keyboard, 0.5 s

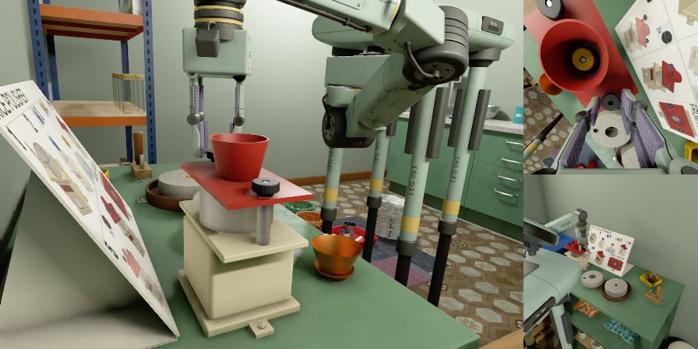R -58 90 495, 0 100 0, -100 0 6, 34. Base. Camera 1135, 1 26 97, 100 -5 0

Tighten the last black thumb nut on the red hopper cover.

> a1 q59
